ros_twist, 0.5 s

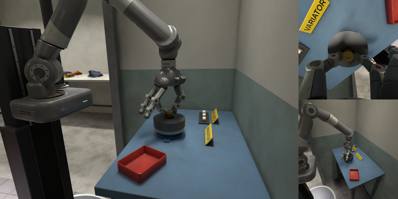R 540 176 115, -1 0 -100, -66 -75 1, 24, tips 0 -26 175, 30 112 166, 0 22 177, -30 112 167. Base. Camera 781 -529 361, -41 87 -26, 91 41 -4

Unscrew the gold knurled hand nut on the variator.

twist: {linear: {x: 0.003, y: 0.001, z: 0.000}, angular: {x: 0.01, y: -0.01, z: 2.01}}
gripper: {position: 0.010}
thumb: {thumb_x: 0.000, thumb_y: -0.002, thumb_z: 0.002}
index: {index_x: 0.000, index_y: -0.023, index_z: 0.013}
middle: {middle_x: 0.000, middle_y: 0.002, middle_z: 0.002}
ring: {ring_x: 0.000, ring_y: -0.020, ring_z: 0.010}
cmd_vel: {linear: {x: 0.000, y: 0.000}, angular: {z: 0.000}}
